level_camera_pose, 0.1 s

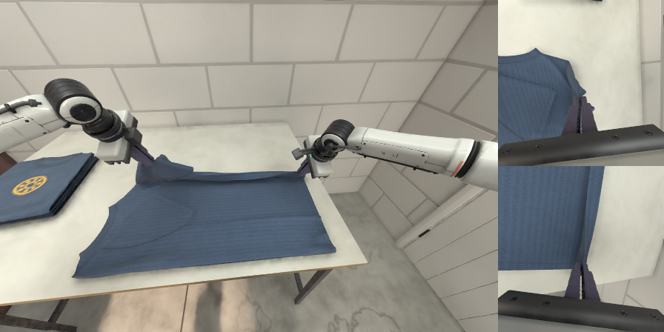R 205 443 469, -5 89 45, -9 -45 89, 5. L -327 343 418, -4 90 44, -9 -45 89, 5. Base. Head 7 41. Camera 490, 0 66 75, 100 0 0
R551611367495589545491455589005 L418586355496590544491455589005 B500500500 E500500

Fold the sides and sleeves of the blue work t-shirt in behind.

R552611371495589545491455589006 L419586359496589545491455589006 B486500501 E499500
